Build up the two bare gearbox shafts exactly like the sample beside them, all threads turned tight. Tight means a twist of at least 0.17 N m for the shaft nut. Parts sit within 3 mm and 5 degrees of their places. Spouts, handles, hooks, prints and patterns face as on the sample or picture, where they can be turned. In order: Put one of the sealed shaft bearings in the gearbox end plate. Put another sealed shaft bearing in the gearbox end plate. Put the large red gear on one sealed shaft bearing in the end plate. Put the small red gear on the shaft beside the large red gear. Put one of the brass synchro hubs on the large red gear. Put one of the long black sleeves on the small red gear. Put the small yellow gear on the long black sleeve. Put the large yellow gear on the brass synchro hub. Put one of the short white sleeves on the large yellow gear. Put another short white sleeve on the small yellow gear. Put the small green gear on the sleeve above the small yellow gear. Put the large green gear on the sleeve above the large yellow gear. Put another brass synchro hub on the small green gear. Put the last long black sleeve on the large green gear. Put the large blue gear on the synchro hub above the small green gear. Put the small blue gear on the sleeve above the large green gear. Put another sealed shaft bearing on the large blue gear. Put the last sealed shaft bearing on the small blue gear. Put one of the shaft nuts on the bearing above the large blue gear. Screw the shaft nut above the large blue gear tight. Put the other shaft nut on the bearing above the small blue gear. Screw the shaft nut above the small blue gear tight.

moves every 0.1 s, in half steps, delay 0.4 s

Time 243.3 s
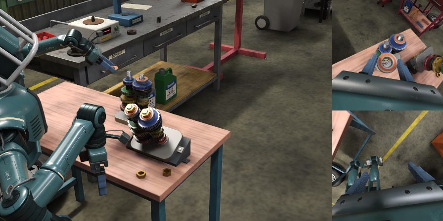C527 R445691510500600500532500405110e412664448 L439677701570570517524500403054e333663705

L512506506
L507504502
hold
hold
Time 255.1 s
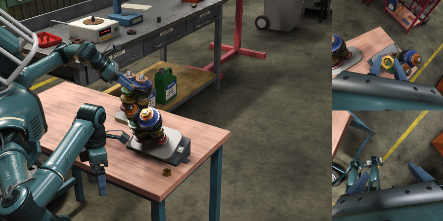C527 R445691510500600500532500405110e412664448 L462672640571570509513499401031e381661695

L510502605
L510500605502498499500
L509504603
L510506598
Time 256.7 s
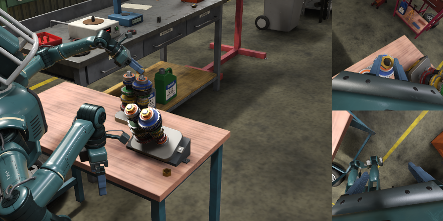C527 R445691510500600500532500405110e412664448 L467680695571570511516500401031e358668704

L503522500
L500522500
L498518501
L499510498
L500504500
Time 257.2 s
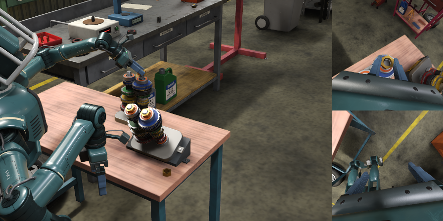C527 R445691510500600500532500405110e412664448 L468683695571570511516500401031e359669704

hold
hold
L500502500500500500510
L500502500500500500514
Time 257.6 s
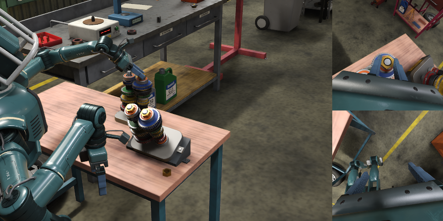C527 R445691510500600500532500405110e412664448 L468686695571570511516500401031e358670704

L500500500501500504500
L500498500500500510500
L500500500498500520500
L498500501496500527500
L498500501495500532500
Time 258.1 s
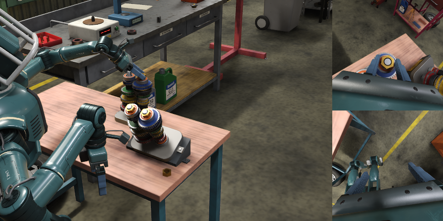C527 R445691510500600500532500405110e412664448 L468687695571570511516500401045e359670704

L498502501495500535500
L499502498493500536500
L499502498493500536500
L498502501496500537500
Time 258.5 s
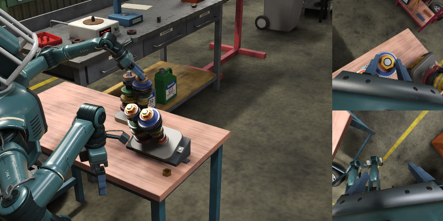C527 R445691510500600500532500405110e412664448 L468686695559581509515500401045e367667702

L498504501496500537500
L497504500495498535500
L497504500495498532500
L498502501497500525500
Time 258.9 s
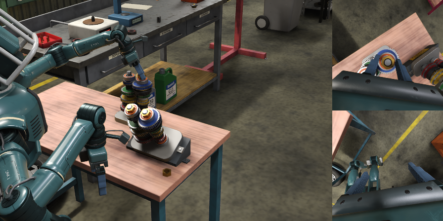C527 R445691510500600500532500405110e412664448 L467687695534594505515499401045e380662696

L498502501498500520500
L497500500499500514500
L499500498499500508500
L500502500501500504500
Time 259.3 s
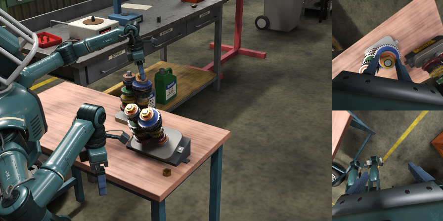C527 R445691510500600500532500405110e412664448 L467687695512599501516499401045e389659690

hold
hold
hold
L497498500
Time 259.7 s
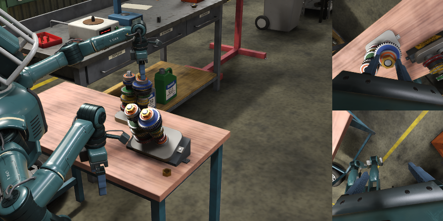C527 R445691510500600500532500405110e412664448 L466687695501600500516500401045e395656684

L497498497500494500500
L499498498498468501500
L500498500498438501500
L500500500500416500500
L500500500500404500500
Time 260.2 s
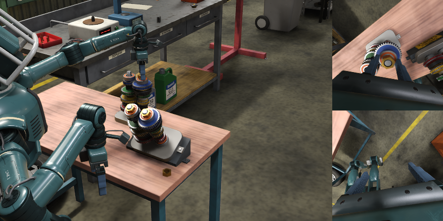C527 R445691510500600500532500405110e412664448 L466688695500600500516500401045e395656684

L500500500500400500500
L500500500500400500500
L500500500500400500500
L500500500500400500500
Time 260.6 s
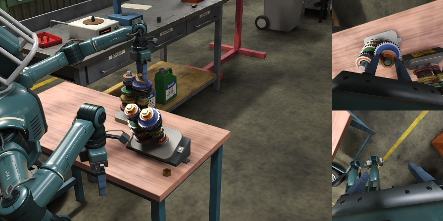C527 R445691510500600500532500405110e412664448 L466687694500600500561500421045e395656684

L500500500500400500500
L500500500500402500500
L500500500500408500500
L500500500500422500500
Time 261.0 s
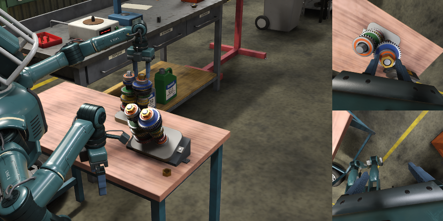C527 R445691510500600500532500405110e412664448 L466687694500600500599500484045e396657684

L500500500500454500500
L500500500500484500500
hold
L500500500500500500481
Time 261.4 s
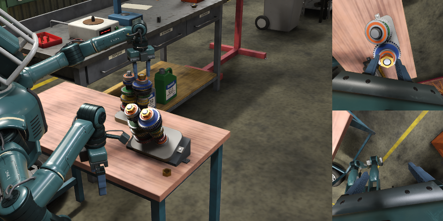C527 R445691510500600500532500405110e412664448 L466687694500600500586500551045e396657684

hold
hold
L503500500
hold
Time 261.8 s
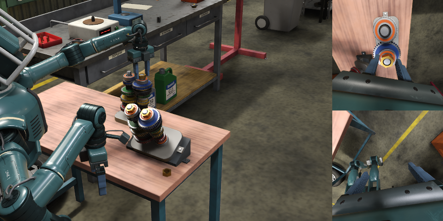C527 R445691510500600500532500405110e412664448 L466687694500600500578500562045e396657684

L503504500499500498492
L503506500499506498500
L503506500500536500500
L503506500500568500500
L503506500499592498500
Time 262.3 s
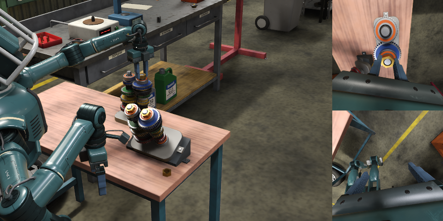C527 R444691510500600500532500405110e412664448 L466687694499600500578501562031e396657684

L503506500500604500500
L503506500500610500500
L503506500500610500500
L503506500500610500500
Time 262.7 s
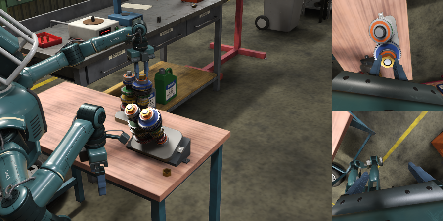C527 R444691510500600500532500405110e412664448 L466687694499600500591501541031e396657684

L503506500500612500500
L501506502500612500500
L501504502500610500500
L501504502500610500500
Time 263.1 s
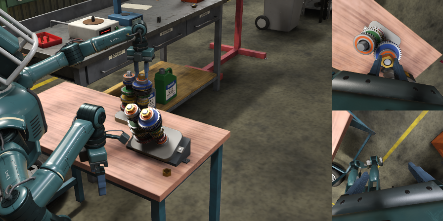C527 R444691510500600500532500405110e412664448 L466687694500600500590500456031e395656684

L501504502500610500500
L501504502500610500500
L501504502500610500500
L501504502500610500500
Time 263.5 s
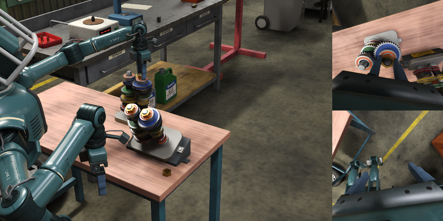C527 R444691510500600500532500405110e412664448 L466687694500600500529500404031e395656684

L501504502500610500500
L503502503500610500500
L503502503500610500500
L503502503500610500500
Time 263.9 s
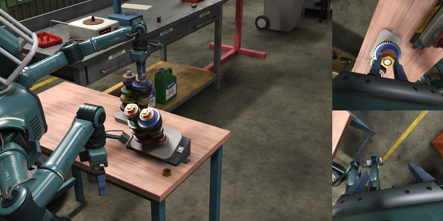C527 R444691510500600500532500405110e412664448 L466687694500600500451500413031e395656684

L503502503500610500500
L503502503502610499500
L503502503502610499500
L503502503500610500500
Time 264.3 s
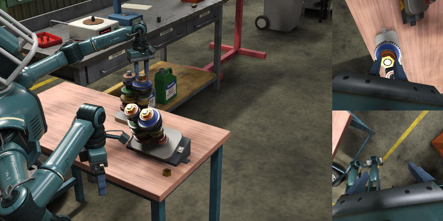C527 R444691510500600500532500405110e412664448 L466687694500600500403500476031e395655684

L504500505502610499500
L504500505502602499500
L504500505502586499500
L505500503502550499500
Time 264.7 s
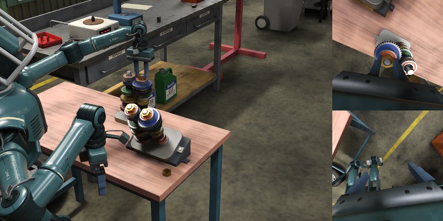C527 R444691510500600500532500405110e412664448 L466687694500600500416500554031e395655684

L505500503502518499500
hold
hold
L505500503502498499512
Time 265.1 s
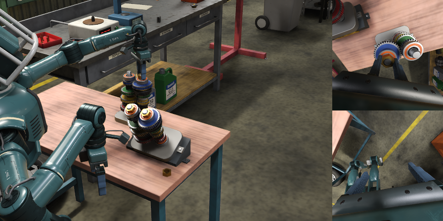C527 R444691510500600500532500405110e412664448 L466687694499600500463500593031e395655684

L505500503502490499500
L501500502500460500500
L498500501500428500500
L498500501500408500500
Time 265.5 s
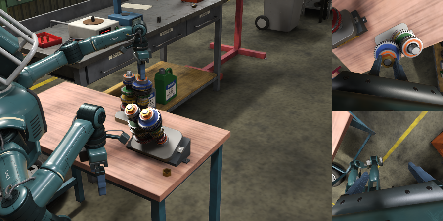C527 R444691510500600500532500405110e412664448 L466687694499600500470500596031e395655684

L500502500500396500500
L502500499500392500500
L500500500500390500500
L500500500500390500500
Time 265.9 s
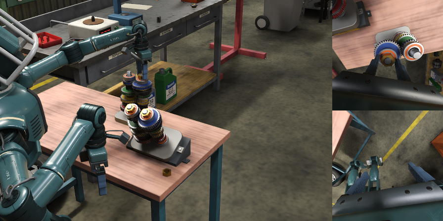C527 R445691510500600500532500405110e412664448 L466687695500600500444500583043e395655684

L500500500499390498500
L500500500499390498500
L500500500500390500500
L500500500500390500500
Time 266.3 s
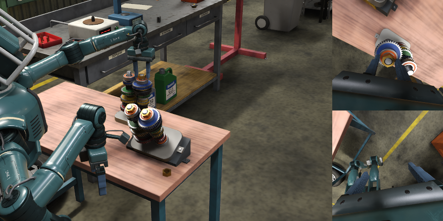C527 R445691510500600500532500405110e412664448 L466687695499600500400499509043e395655684

L500500500500390500500
L498500501500388500500
L500500500500390500500
L500500500500390500500
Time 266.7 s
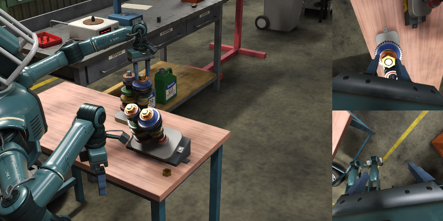C527 R445691510500600500532500405110e412664448 L466687694500600500426500433043e395655684

L500500500500390500500
L500500500500390500500
L500500500500390500500
L500500500500390500500
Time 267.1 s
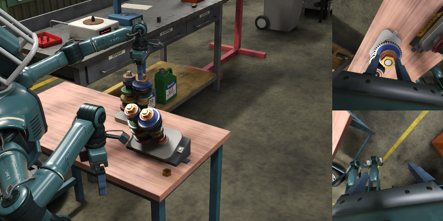C527 R445691510500600500532500405110e412664448 L466688695500600500499500400043e395656684

L500500500500390500500
L500500500500390500500
L500500500500390500500
L500500500500390500500
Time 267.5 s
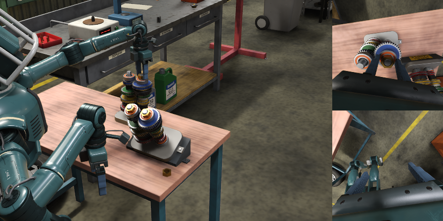C527 R445691510500600500532500405110e412664448 L466688695500600500573500431043e395656684

L499500498500392500500
L499500498500400500500
L500500500499414498483
L501500502499446498500
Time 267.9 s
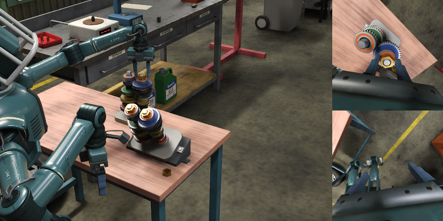C527 R445691510500600500532500405110e412664448 L466687695500600500600500506043e396657684

hold
L504500502500526500500
L504500502502564499500
L504500502502588499500
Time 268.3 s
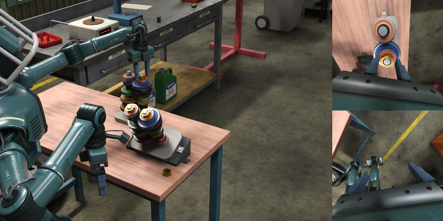C527 R445691510500600500532500405110e412664448 L466687694500600500573500568034e395657684

L503500500500600500490
L503500500500606500500
L503500500500606500500
L503500500502606499500
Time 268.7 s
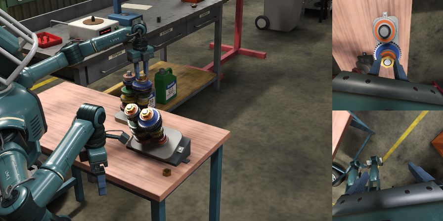C527 R444691510500600500532500405110e412664448 L466687694500600500584500554032e395657684

L503500500502606499500
L503500500500606500500
L501500502500604500500
L501500502500604500500
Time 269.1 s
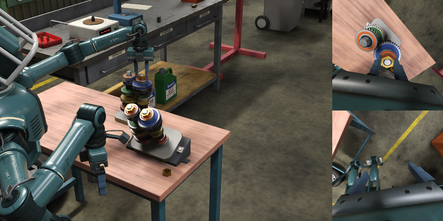C527 R445691510500600500532500405110e412664448 L466687694499600500598500482032e395656684

L501500502500604500500
L501500502502604499500
L501500502502604499500
L500500503500604500500
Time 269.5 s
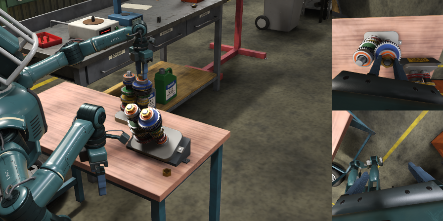C527 R445691510500600500532500405110e412664448 L466688694499600500549500413032e395656684

L500500503500604500500
L500500503500604500500
L500500503500602500500
L500500503500602500500
